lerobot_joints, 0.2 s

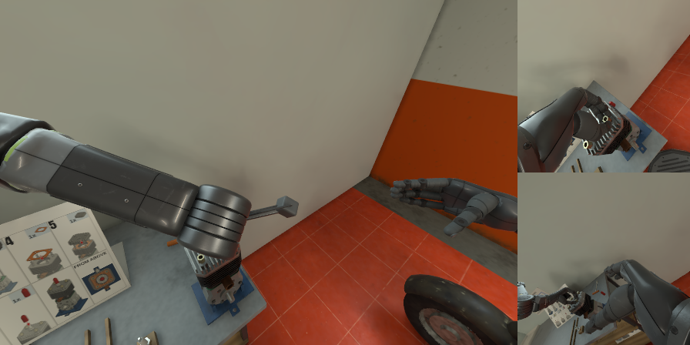R joints 25 127 -62 118 34 60 137, 279 -353 371, 1 98 -17, 100 -2 -6, 96, tips 15 -12 123, 21 106 124, 4 106 125, -13 107 122, -28 104 102. L joints 115 16 -103 129 73 -89 122, 337 10 260, 0 0 -100, -99 -13 0, 4, tips 16 -38 124, 24 -58 125, 6 -56 125, -11 -43 56, -22 -42 51. Torso joints 383. Base. Camera 76 -16 639, 79 -12 -61, -15 -99 0
{"right_j1.pos": 25.4, "right_j2.pos": 127.2, "right_j3.pos": -61.8, "right_j4.pos": 117.9, "right_j5.pos": 33.5, "right_j6.pos": 60.0, "right_j7.pos": 136.6, "right_grip.pos": 100, "right_thumb_x.pos": 15.0, "right_thumb_y.pos": -12.1, "right_thumb_z.pos": 123.1, "right_index_x.pos": 21.1, "right_index_y.pos": 105.7, "right_index_z.pos": 124.2, "right_middle_x.pos": 4.0, "right_middle_y.pos": 106.3, "right_middle_z.pos": 125.3, "right_ring_x.pos": -12.6, "right_ring_y.pos": 106.9, "right_ring_z.pos": 121.6, "right_little_x.pos": -28.1, "right_little_y.pos": 104.4, "right_little_z.pos": 102.2, "left_j1.pos": 115.3, "left_j2.pos": 15.8, "left_j3.pos": -102.6, "left_j4.pos": 129.3, "left_j5.pos": 73.3, "left_j6.pos": -89.2, "left_j7.pos": 121.6, "left_grip.pos": 4, "left_thumb_x.pos": 16.2, "left_thumb_y.pos": -38.0, "left_thumb_z.pos": 123.8, "left_index_x.pos": 24.0, "left_index_y.pos": -58.2, "left_index_z.pos": 125.3, "left_middle_x.pos": 6.2, "left_middle_y.pos": -56.4, "left_middle_z.pos": 124.9, "left_ring_x.pos": -10.5, "left_ring_y.pos": -42.6, "left_ring_z.pos": 56.1, "left_little_x.pos": -21.9, "left_little_y.pos": -41.8, "left_little_z.pos": 51.3, "t1.pos": 383.4, "forward.pos": 0.0, "left.pos": 0.0, "turn_left.pos": 0.0}

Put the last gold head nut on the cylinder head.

{"right_j1.pos": 25.4, "right_j2.pos": 127.2, "right_j3.pos": -61.8, "right_j4.pos": 117.9, "right_j5.pos": 33.5, "right_j6.pos": 60.0, "right_j7.pos": 136.7, "right_grip.pos": 100, "right_thumb_x.pos": 14.9, "right_thumb_y.pos": -12.0, "right_thumb_z.pos": 123.1, "right_index_x.pos": 21.1, "right_index_y.pos": 105.6, "right_index_z.pos": 124.2, "right_middle_x.pos": 3.9, "right_middle_y.pos": 106.3, "right_middle_z.pos": 125.3, "right_ring_x.pos": -12.6, "right_ring_y.pos": 106.7, "right_ring_z.pos": 121.6, "right_little_x.pos": -28.2, "right_little_y.pos": 104.3, "right_little_z.pos": 102.2, "left_j1.pos": 114.7, "left_j2.pos": 15.5, "left_j3.pos": -103.2, "left_j4.pos": 129.3, "left_j5.pos": 72.4, "left_j6.pos": -89.1, "left_j7.pos": 122.2, "left_grip.pos": 0, "left_thumb_x.pos": 16.3, "left_thumb_y.pos": -47.9, "left_thumb_z.pos": 120.6, "left_index_x.pos": 22.7, "left_index_y.pos": -52.7, "left_index_z.pos": 123.5, "left_middle_x.pos": 5.4, "left_middle_y.pos": -51.0, "left_middle_z.pos": 122.4, "left_ring_x.pos": -10.3, "left_ring_y.pos": -42.5, "left_ring_z.pos": 56.1, "left_little_x.pos": -21.2, "left_little_y.pos": -40.9, "left_little_z.pos": 52.1, "t1.pos": 383.4, "forward.pos": 0.0, "left.pos": 0.0, "turn_left.pos": 0.0}
